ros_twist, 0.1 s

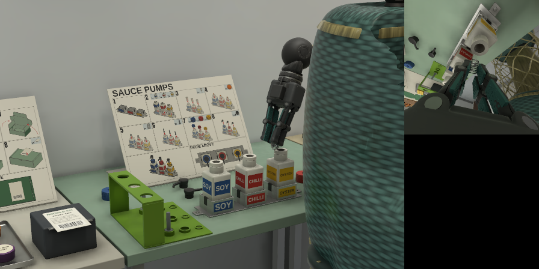R 525 -70 175, -15 43 -89, -94 -33 0, 17. Camera -858 918 660, 84 -47 -27, -49 -87 -1

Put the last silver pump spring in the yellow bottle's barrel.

twist: {linear: {x: 0.012, y: -0.040, z: -0.006}, angular: {x: 0.00, y: 0.00, z: 0.00}}
gripper: {position: 0.000}
